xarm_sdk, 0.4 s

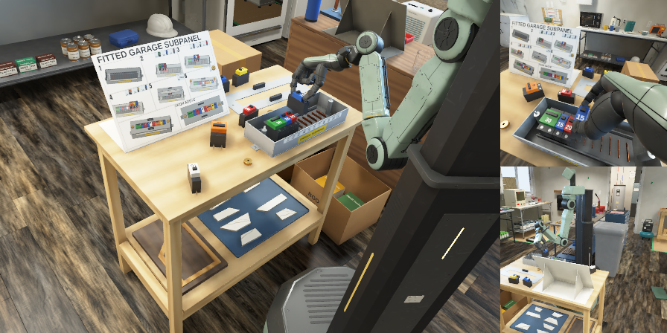R 455 226 156, -29 40 -87, 81 58 0, 23, tips 21 27 148, 20 84 150, 8 54 75, -13 52 68. Base. Camera -681 572 797, 75 -14 -64, -9 -99 10
arm.set_servo_cartesian([454.9, 225.8, 155.7, -179.7, -30.0, 125.5])
arm.set_gripper_position(166)
arm.move_thumb(21.0, 27.0, 148.2)
arm.move_index(20.0, 83.8, 149.7)
arm.move_middle(8.2, 53.5, 75.5)
arm.move_ring(-13.4, 51.8, 67.5)
base.move(0.0, 0.0, 0.0)

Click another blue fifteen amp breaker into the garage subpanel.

arm.set_servo_cartesian([452.8, 225.8, 141.4, -179.7, -30.0, 125.0])
arm.set_gripper_position(56)
arm.move_thumb(22.0, 49.0, 143.2)
arm.move_index(23.5, 61.1, 143.7)
arm.move_middle(8.2, 53.5, 75.4)
arm.move_ring(-13.4, 51.9, 67.6)
